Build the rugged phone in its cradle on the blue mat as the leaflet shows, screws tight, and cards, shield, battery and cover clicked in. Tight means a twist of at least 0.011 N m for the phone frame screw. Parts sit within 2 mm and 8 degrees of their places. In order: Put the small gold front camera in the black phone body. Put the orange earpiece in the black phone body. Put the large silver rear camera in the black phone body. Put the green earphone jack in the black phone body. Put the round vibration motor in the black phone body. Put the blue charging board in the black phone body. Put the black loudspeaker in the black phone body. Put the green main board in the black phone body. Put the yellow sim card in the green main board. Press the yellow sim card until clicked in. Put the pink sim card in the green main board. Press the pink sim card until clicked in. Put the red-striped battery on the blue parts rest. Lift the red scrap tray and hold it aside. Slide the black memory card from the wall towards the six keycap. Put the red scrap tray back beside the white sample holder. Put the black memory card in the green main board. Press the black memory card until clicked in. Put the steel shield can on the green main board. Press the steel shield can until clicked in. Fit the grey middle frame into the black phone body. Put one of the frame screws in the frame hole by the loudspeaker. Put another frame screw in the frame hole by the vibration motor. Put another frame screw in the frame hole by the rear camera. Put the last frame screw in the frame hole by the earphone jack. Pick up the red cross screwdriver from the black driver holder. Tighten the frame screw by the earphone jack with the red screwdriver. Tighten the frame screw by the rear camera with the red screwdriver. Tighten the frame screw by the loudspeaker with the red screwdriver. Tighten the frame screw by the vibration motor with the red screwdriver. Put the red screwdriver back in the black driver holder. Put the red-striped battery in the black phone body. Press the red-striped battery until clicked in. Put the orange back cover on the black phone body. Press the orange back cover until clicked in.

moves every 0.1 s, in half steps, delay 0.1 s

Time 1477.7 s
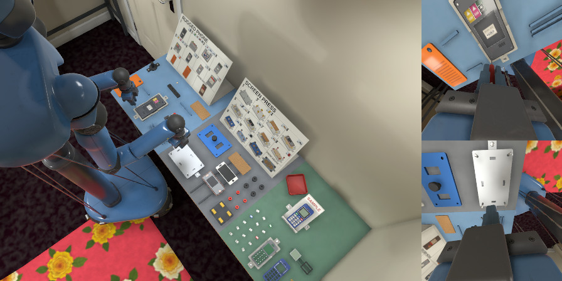C567 R465825384500600499431500427000e391788346 L399836451500600500486500401013e315787432

L497510498499514502500
hold
hold
L495508497500512500500
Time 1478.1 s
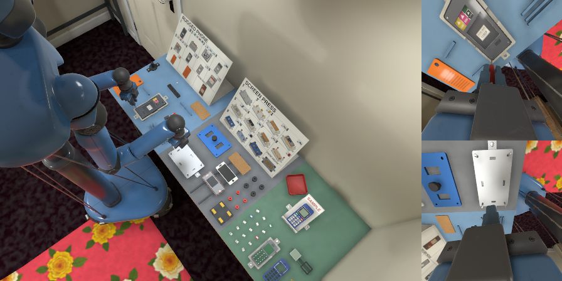C567 R465825384500600499431500427000e391788346 L399836451500600500468500405013e316787432

L495508497500544500500
L496508495502572501500
L496508495502584501500
L495508497500586500500
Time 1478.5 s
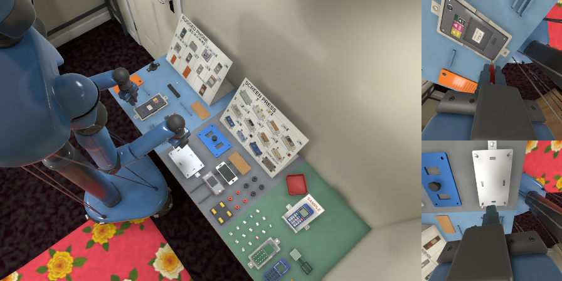C567 R465825384500600499431500427000e391788346 L399836451500600500442500419013e315787432

L493508496500580500500
L496508495502550501500
hold
L495508497
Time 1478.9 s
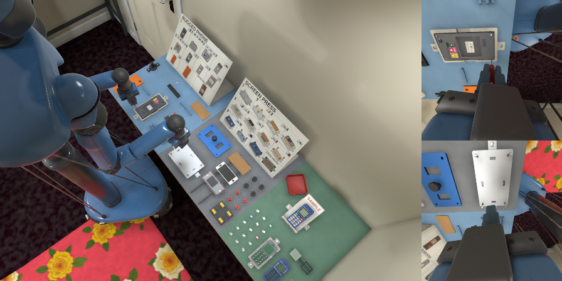C567 R465825384500600499431500427000e391788346 L399836451501600501409501458013e315787432

hold
L498498499500500500500
L497498498500498500500
L495500497500496500500
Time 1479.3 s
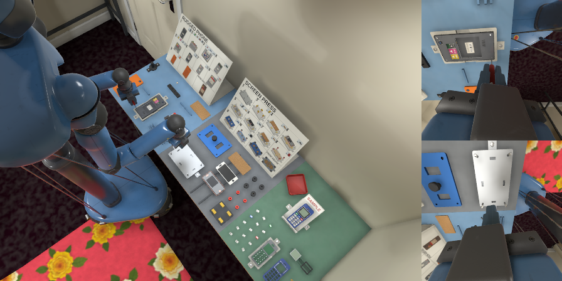C567 R466825384500600499431500427000e391788346 L399836451501600500409501459013e315787432

L496502495502490501500
L498502496502482501500
L498504496500474500500
L498502496500472500500
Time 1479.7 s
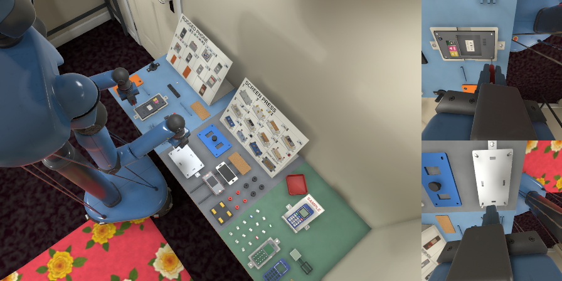C567 R465825384500600499431500427000e391788346 L398835451500600501412500452013e315787432

L498496496500482500500
L498492496
hold
hold
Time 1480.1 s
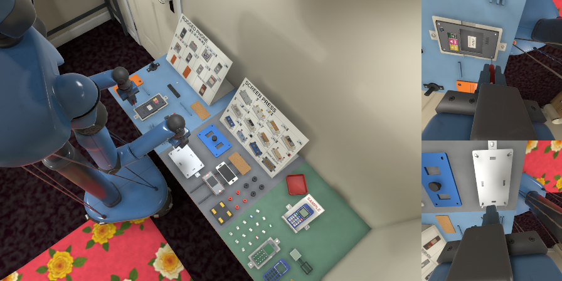C567 R466825384500600499431500427000e391788346 L398834451500600500420500441013e315787432

hold
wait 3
L498486496
L497470501
L502462518500490500500
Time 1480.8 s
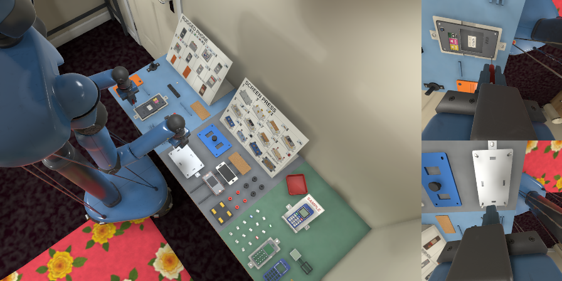C567 R465825384500600499431499427000e391788346 L398833451500600500420500441013e315787432

L508462539500478500500
L515472563500464500500
L520486581502448501500
L522496589502440501500
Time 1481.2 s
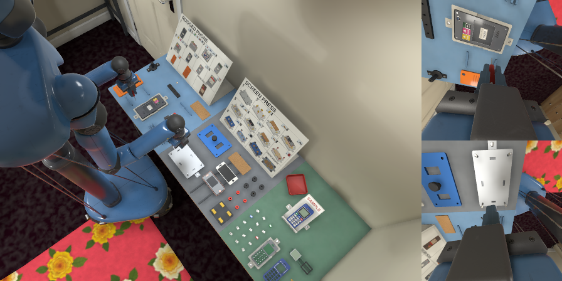C567 R465825384500600499431500427000e391788346 L400824460501600500430500429013e322788432

L521500594500438500500
L522502597500436500500
L520502595503436499500
L521502594503438499500
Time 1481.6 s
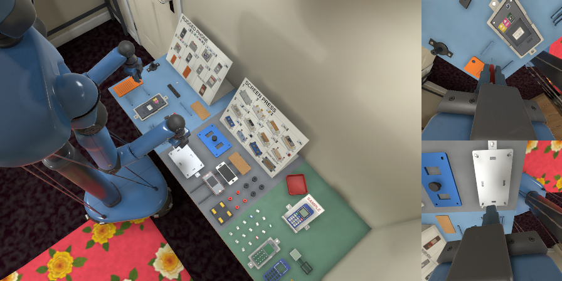C567 R466825384500600499431500427000e391788346 L406824481500600499471499404013e336789437

L521502594501438498500
L520502595501436498500
L521502594502436501500
L521502587502440501500
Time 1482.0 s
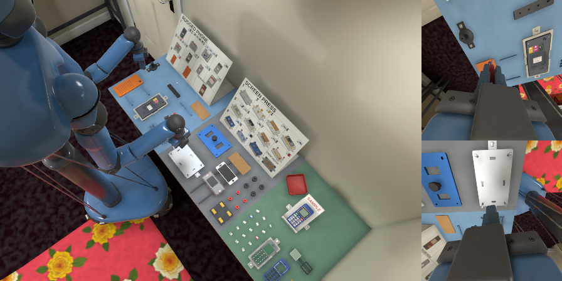C567 R465825384500600499431500427000e391788346 L410824503501600500519500402013e347787448

L517502579501444498500
L513502564501458498500
L509504544501474498500
L503510521503486499500
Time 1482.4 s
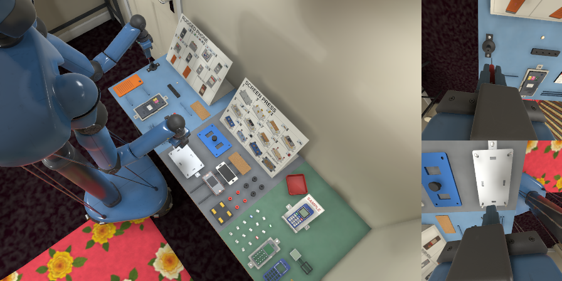C567 R466825384500600499431499427000e391788346 L415824521500600500557500418013e356783459

L499514504
L498510496
hold
hold
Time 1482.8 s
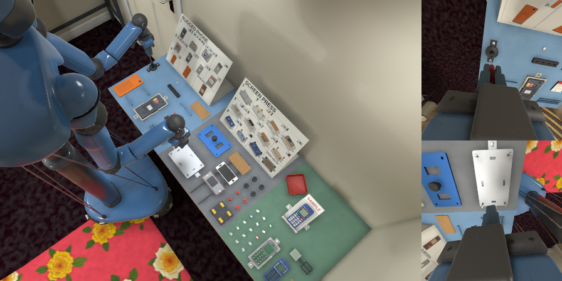C567 R465825384500600499431500427000e391788346 L415826524500600501562501421013e357782461

hold
hold
hold
L497500501
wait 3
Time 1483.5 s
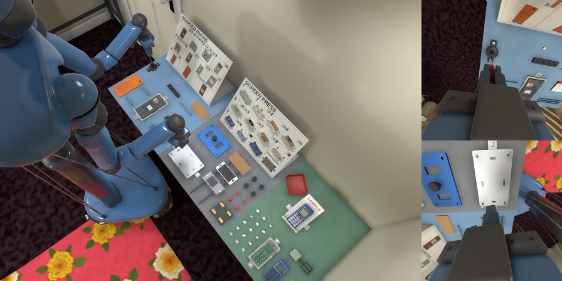C567 R465825384500600499431500427000e391788346 L415826524500600501562501421013e357782461

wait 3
L497504501498500499500
L499508502
L499510502
L498510499
L497508498
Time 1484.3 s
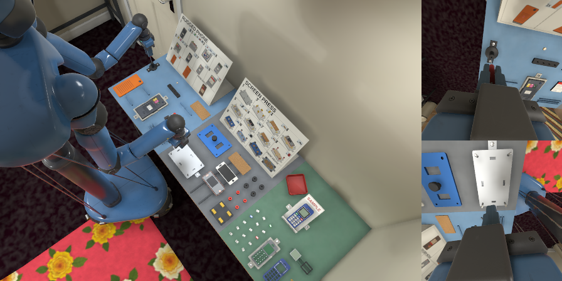C567 R465825384500600499431500427000e391788346 L416827524501600500562500421013e357782462

L497508498
L497508498
L497506498
hold
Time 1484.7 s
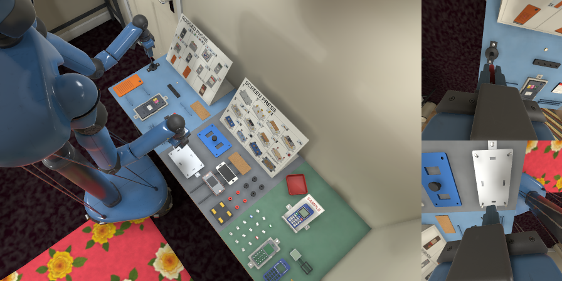C567 R465825384500600499431500427000e391788346 L416829524501600500562500421013e357782461

hold
L497510498
L497522498
L497530498
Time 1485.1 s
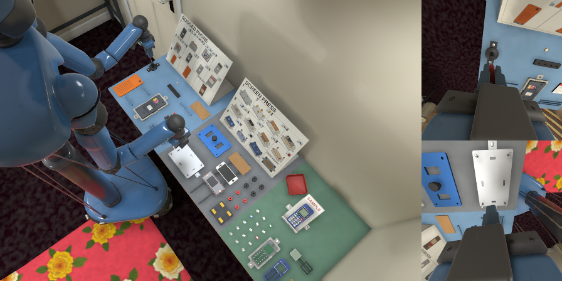C567 R465825384500600499431500427000e391788346 L416830524501600500562500421013e357782461

L497532498
L498526499
L497518498501500498521
L497508498
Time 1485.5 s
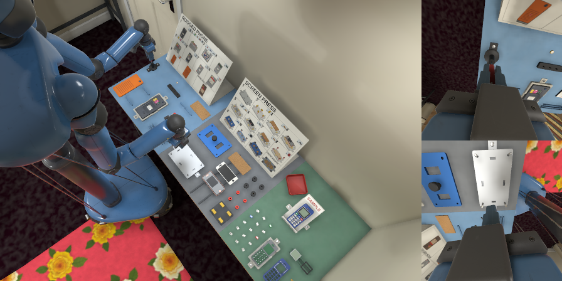C567 R465825384500600499431500427000e391788346 L416836524501600500562500421013e356782461

hold
hold
hold
hold
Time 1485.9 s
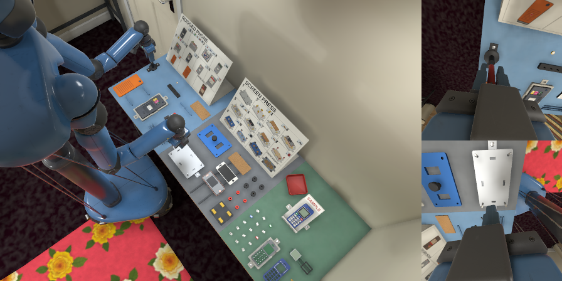C567 R465825384500600499431500427000e391788346 L415837524501600501562500421031e356783460

hold
hold
L497492498
L497482498
L498464499
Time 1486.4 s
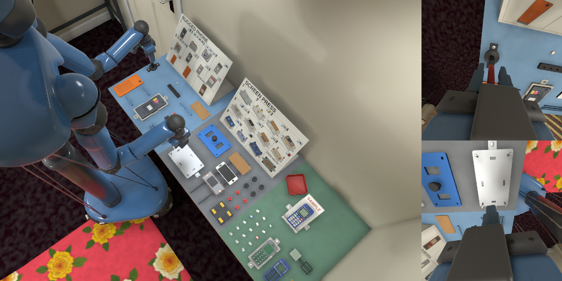C567 R465825384500600499431499427000e391788346 L416837524501600501562500421034e356783460

L498448499
L497442498
L497446498499500502500
L498460499
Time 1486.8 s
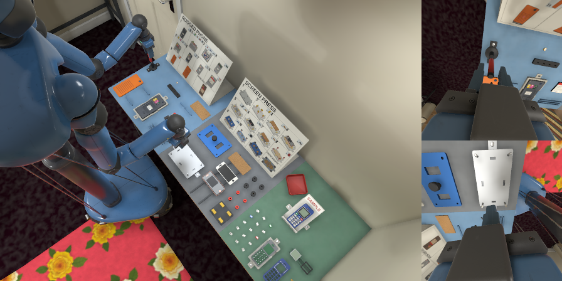C567 R465825384500600499431499427000e391788346 L415826524501600501562500421034e357782461

L498478499499500502500
L497490498
hold
hold
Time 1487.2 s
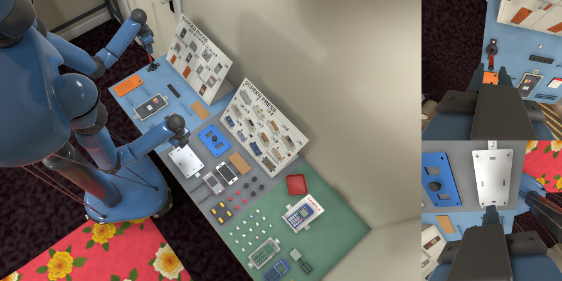C567 R465825384500600499431499427000e391788346 L416820524500600500562500421034e358781463

hold
R496504502500492500540
R494506513500482500540
R491510525500468500540
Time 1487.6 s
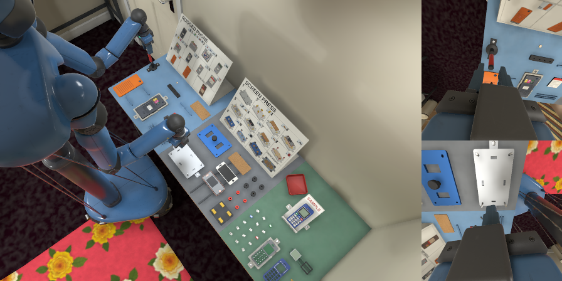C567 R465825385500600499435499424000e391788346 L415820524500600500562500421034e358781463

R486512539500454500540
R480516554501448498540
R477518567503446499540
R475520577502444501534
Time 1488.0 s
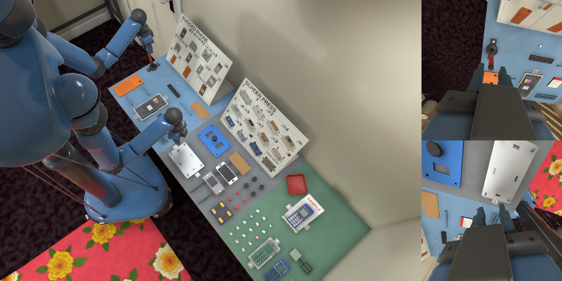C567 R462828395501600499465500406040e393788346 L416820524500600500562500421034e358781463

R474522586500444500500
R471524589500446500500
R470524591502446501500
R471526589502446501500
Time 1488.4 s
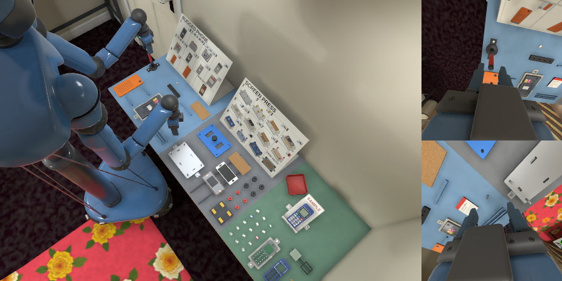C567 R456833414500600499507499400067e399789350 L416820524500600500562500421034e358781463

R474530586502446501500
R476538575502446501500
R480544559502448501500
R487546537503460499500
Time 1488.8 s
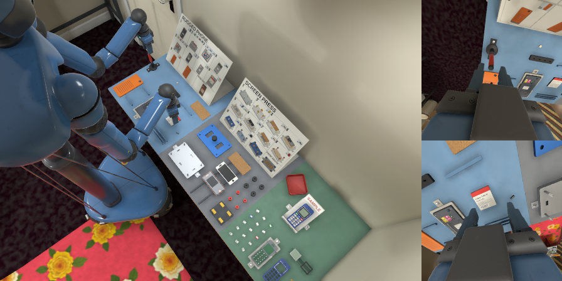C567 R451840432500600499547500412067e405788359 L415820524500600500562500421034e358781463

R492544519501474498500
R494534506500488500500
R497520501
hold
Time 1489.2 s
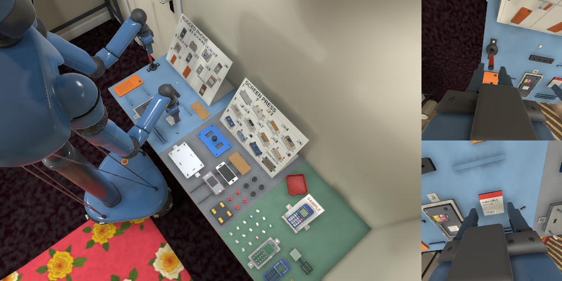C567 R450848437500600500561500421067e407788362 L415820524500600500562500421034e358781463

R497504498
R497502498
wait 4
R497500498
hold
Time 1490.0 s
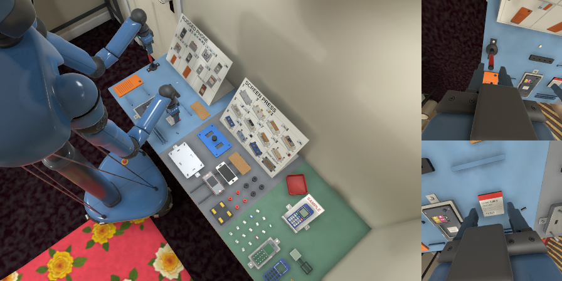C567 R450849437500600500561500421067e407788362 L415820524500600500562500421034e358781463

hold
hold
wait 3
R497508501500498500500
R497514501
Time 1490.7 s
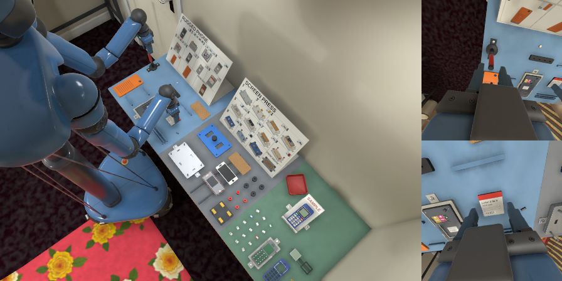C567 R450849437500600500561500421067e407788362 L415820524500600500562500421034e358781463

R497524498
R497532498
R497528498
R497518498
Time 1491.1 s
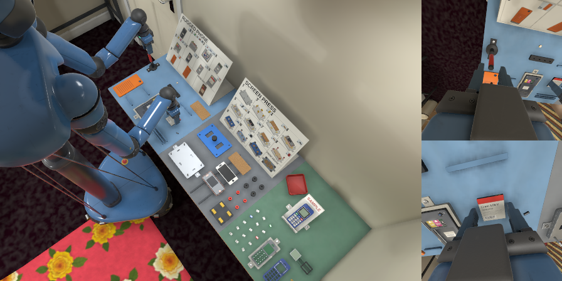C567 R450854437500600500561500421067e407788363 L415820524500600500562500421034e358781463

R497510498
R498504499501498498500
hold
hold
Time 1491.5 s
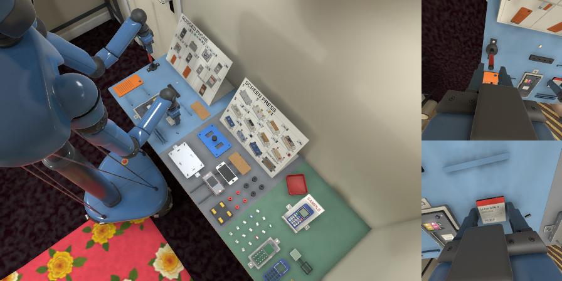C567 R450856437500600500562500422067e407788363 L415820524500600500562500421034e358781463

R497500498500500500488
hold
hold
hold
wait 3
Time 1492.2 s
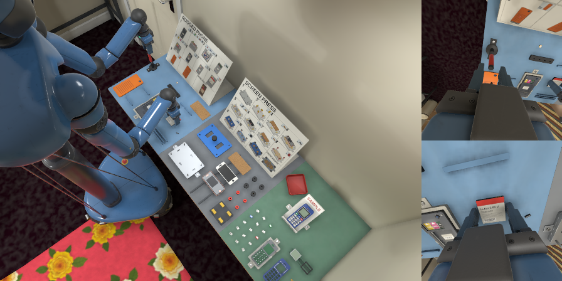C567 R450856437500600500562500422058e407788363 L415820524500600500562500421034e358781463

hold
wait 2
R496486499
R493470500
R480462508
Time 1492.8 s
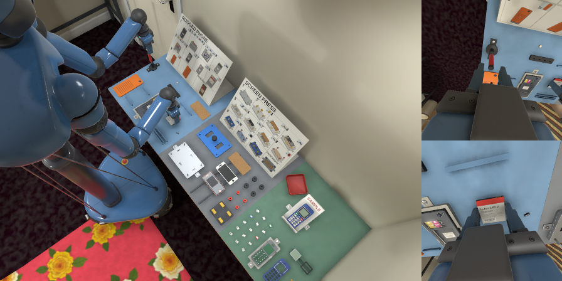C567 R450853437500600500562500422057e407788363 L416820524500600500562500421034e358781463

R464460517
R442468529
R424482538
R415492544
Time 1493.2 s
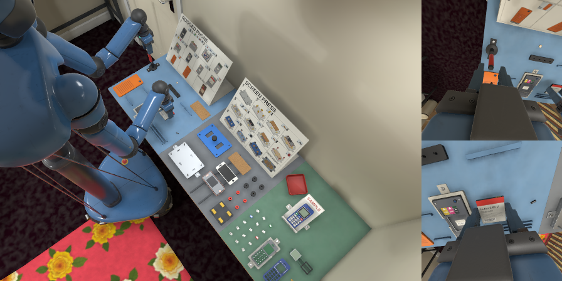C567 R441846442500600500562500422057e406788363 L416820524500600500562500421034e358781463

R414500546
R422506541
R431510535
R445516528
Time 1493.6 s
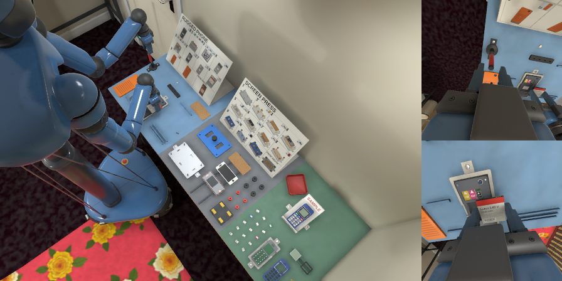C567 R423845451501600500562500422057e404787368 L415820524500600500562500421034e358781463

R462522518
R478520507
R490516501
R497510498
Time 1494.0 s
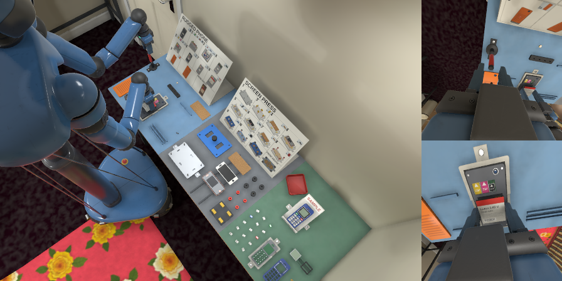C567 R416849455500600500562500422057e403786371 L415820524500600500562500421034e358781463

hold
hold
hold
hold
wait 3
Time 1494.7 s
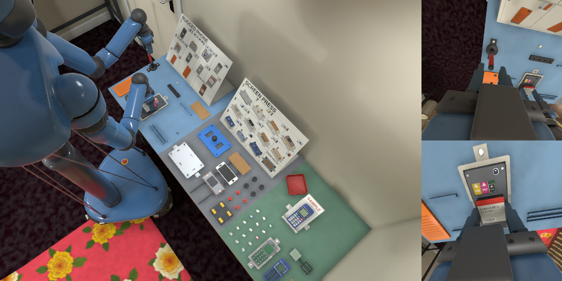C567 R417850455500600500562500422057e403786371 L415820524500600500562500421034e358781463

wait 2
R497506498501500498500
R497512498502500497500
R497514498
R496512499
R496508499
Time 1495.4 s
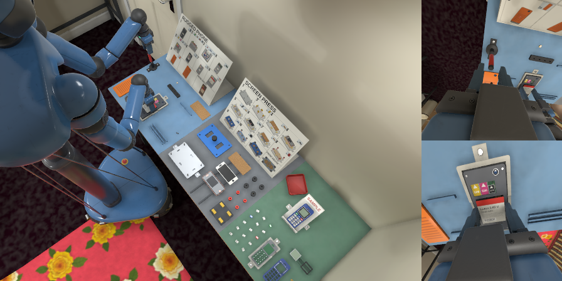C567 R417852455501600501562500422057e402787371 L415820524500600500562500421034e358781463

R497504498501500498504
hold
hold
hold
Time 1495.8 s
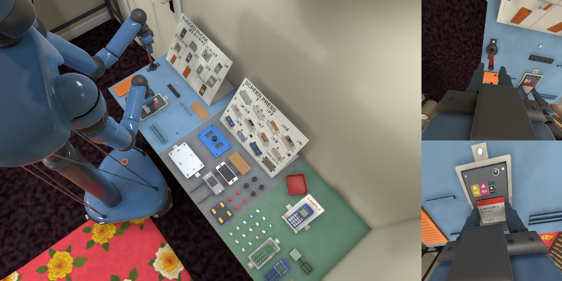C567 R417853455502600502562500422059e402787370 L415820524500600500562500421034e358781463

hold
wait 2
R496496499
R497492498
R497492498
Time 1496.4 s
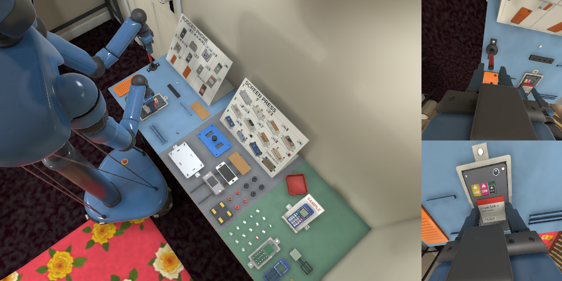C567 R416852455502600502562500422061e402787370 L415820524500600500562500421034e358781463

R497494498499500502474
hold
R495502497
R493506496497500501500
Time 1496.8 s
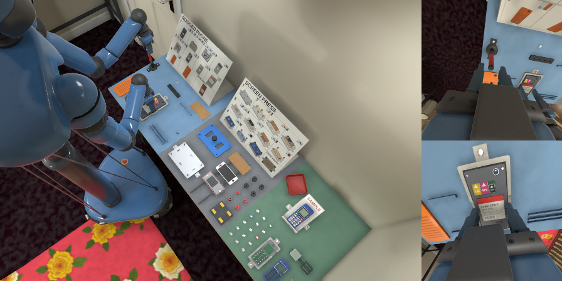C567 R416851455501600501562500422061e402787371 L415820524500600500562500421034e358781463

R495508497496498502500
R497508498
R497506498500500500500
hold
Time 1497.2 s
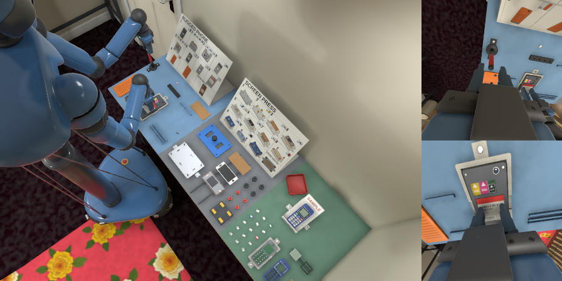C567 R416852454500600499563500422035e403786371 L415820524500600500562500421034e358781463

R497502498
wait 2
R497502498
R497508498
R497512498
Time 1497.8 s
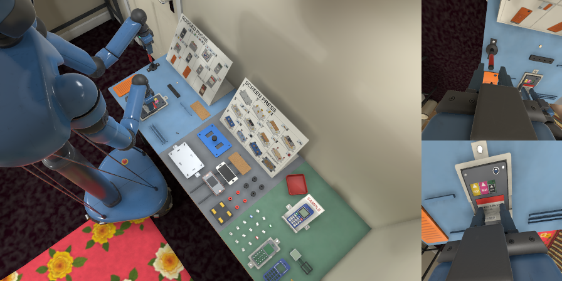C567 R416853454500600500562500422035e402786371 L415820524500600500562500421034e358781463

R497516498
R497520498
R497520498
L499504502
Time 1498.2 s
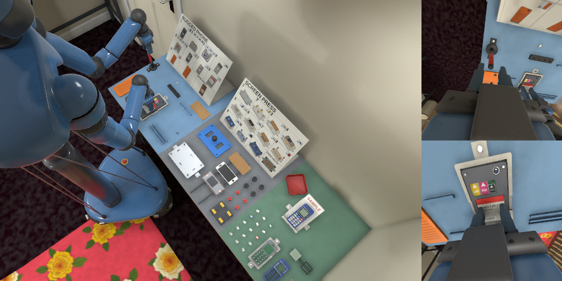C567 R416853454500600500562500422035e403786372 L415819524500600500561500421034e358781463

hold
hold
R498496499
R497492498
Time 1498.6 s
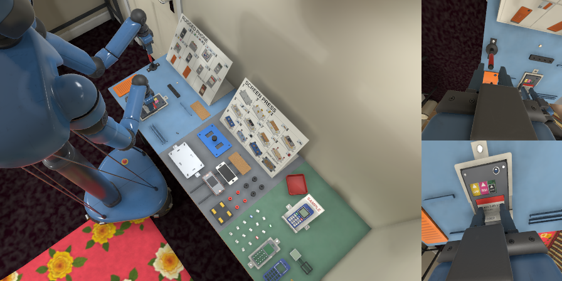C567 R416853454500600500562500422035e403786372 L415820524500600500562500421034e358781463

R496482499
R497476498
R497484498
R495496497
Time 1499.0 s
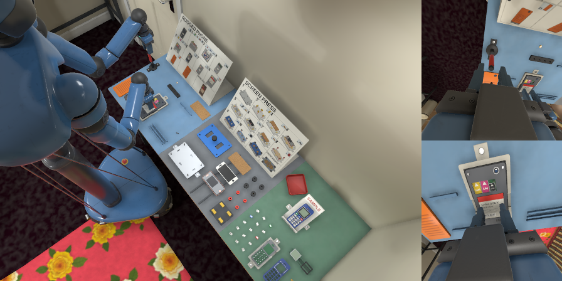C567 R416849455500600500562500422035e402787371 L416820524500600500562500421034e358781463

R497500498
hold
hold
hold
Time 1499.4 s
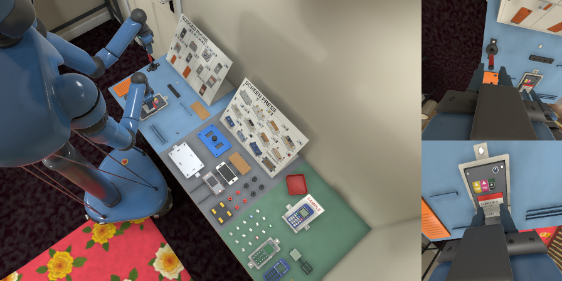C567 R416849454500600500562500422035e402786371 L415820524500600500562500421034e358781463

hold
hold
hold
hold
R497484498 L498494499500500500540
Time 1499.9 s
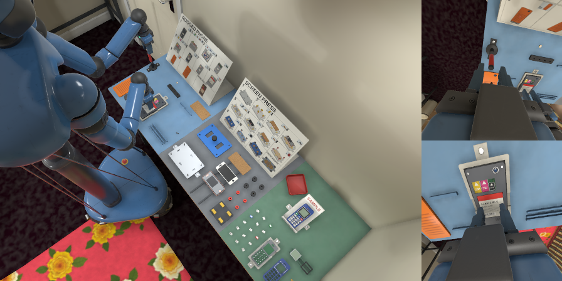C567 R416849454500600500562500422035e402786371 L415820524500600500562500421034e358781463

R500466493 L495486497500500500540
R512458475500506500500 L479486481500500500540
R527460453500512500500 L460492463500500500540
R541472431500522500500 L444496448503500495540
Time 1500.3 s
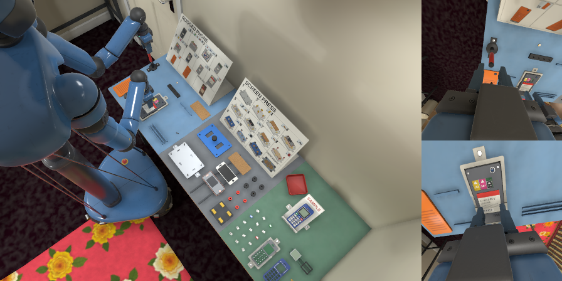C567 R418842452500600500561500421035e403787369 L414818523500600500561500421034e357782462

R551486416500532500500 L433498435508500491540
R554496409500536500500 L424500430511500491540
R555500407498536499500 L421502428509500494540
R557502408498538499500 L419514427501500498540
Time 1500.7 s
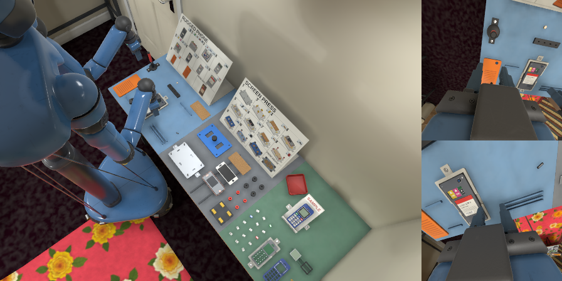C567 R429838436499600500543501410035e402789355 L400816510505600506561501421047e343788446

R558502409498538499500 L421530430496500502529
R558504409498538499500 L437560443493500507500
R558504409499538497500 L455586460488500511500
R558502409499538497500 L474596478490500508500
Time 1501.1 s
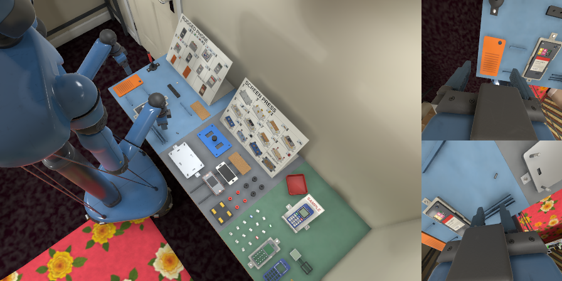C567 R443837416499600500515500401035e396789344 L385823495504600504561501421090e329788429

R560502410498538499500 L488594489495500504500
R558504414498536499500 L495580497
R552504419498534499500 L496564499
R542504430500526500500 L497544498
